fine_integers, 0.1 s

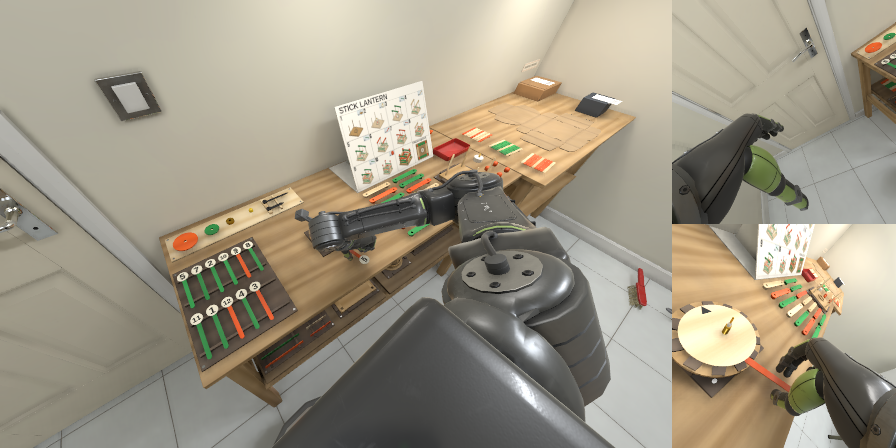R 357 -364 30, -5 -6 -100, 14 -99 5, 26, tips 15 26 124, 24 67 125, 7 67 125, -10 40 63, -21 39 57. L 324 493 344, 0 0 -100, -100 0 0, 96, tips 15 12 123, 21 -106 124, 4 -106 125, -13 -107 122, -28 -104 102. Base. Head -41 48. Camera 80 -51 606, 50 -44 -74, -66 -75 0
35746,-36373,2982,30732,2208,-901,2555,1503,2616,12441,2387,6657,12544,679,6687,12535,-997,3989,6250,-2134,3905,5732,32399,49324,34420,22192,-22207,0,9600,1503,1196,12309,2112,-10564,12424,397,-10618,12530,-1256,-10691,12154,-2815,-10437,10222,0,0,0,-7167,8366

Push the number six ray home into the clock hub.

35655,-36189,3022,30714,2342,-908,2490,1520,2620,12447,2389,6727,12471,682,6677,12538,-997,3989,6450,-2048,3874,5905,32401,49325,34417,22198,-22213,0,9600,1502,1196,12309,2112,-10564,12424,397,-10618,12530,-1257,-10692,12154,-2816,-10437,10222,-10,-9,-1,-7163,8366
